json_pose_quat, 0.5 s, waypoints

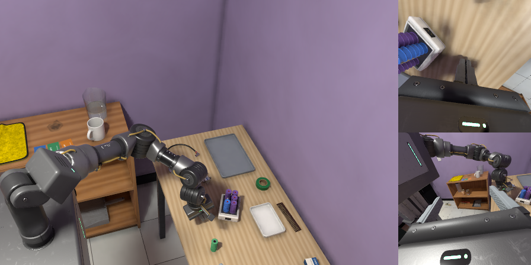R 428 -111 1139, -34 94 -8, 94 34 -2, 110. L 577 276 834, 28 7 -96, -95 -10 -29, 2. Camera 202 -546 2156, 27 68 -68, 94 -33 5
{"right": {"position": [0.428, -0.111, 1.139], "rotation": [0.560, -0.430, -0.595, -0.384], "gripper": 0.110}, "left": {"position": [0.577, 0.276, 0.834], "rotation": [0.120, -0.737, 0.660, -0.085], "gripper": 0.002}}

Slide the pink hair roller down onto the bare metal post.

{"right": {"position": [0.428, -0.111, 1.140]}, "left": {"position": [0.566, 0.321, 0.876], "rotation": [0.119, -0.716, 0.682, -0.090], "gripper": 0.050}}
